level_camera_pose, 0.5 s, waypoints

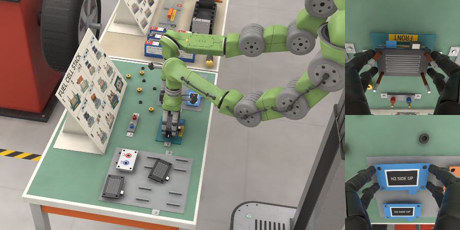R 48 1276 1537, 0 100 -1, 14 1 99, 92, tips 18 -55 147, 18 53 147, -18 54 147, -18 -54 147. L 57 1253 1332, 0 100 0, -15 0 -99, 99, tips 19 58 147, 18 -57 147, -18 -57 147, -18 58 146. Base. Camera 1296, 3 67 74, 100 -5 0
R512819634500600499514501599092t500500500i500500500m500500500r500500500 L514813583500600500485500401099t500500500i500500500m500500500r500500500 B500500500

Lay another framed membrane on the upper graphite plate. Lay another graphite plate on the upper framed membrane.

R512819634500600499514501599077t500505500i500494501m500491501r500509501 L514809583500600500485500401104t500502500i500497500m500497500r500502500
